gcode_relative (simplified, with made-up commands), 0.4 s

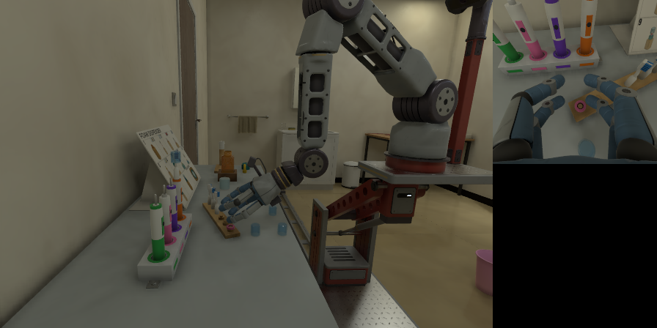R 348 -581 79, -7 -83 -55, -100 9 -1, 27, tips 18 -22 147, 18 21 147, -18 25 147, -18 -24 146. Camera 1013 -575 347, -98 6 -21, 5 100 2

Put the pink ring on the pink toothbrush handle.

G91 G1 X-7.5 Y4.9 Z-8.6 A0.3 B0.0 C-0.1 S27.0
